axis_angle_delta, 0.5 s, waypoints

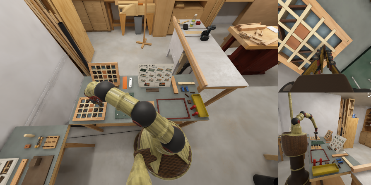R 533 516 910, 1 -1 -100, 57 -82 1, 7. Base. Camera 44 186 1890, 48 -11 -87, -22 -98 1

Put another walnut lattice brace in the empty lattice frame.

position: 0.0 0.1 -1.3; rotation: -0.03 0.70 -0.71 0.6; gripper: 0.0
base: 0.0 0.0 0.0
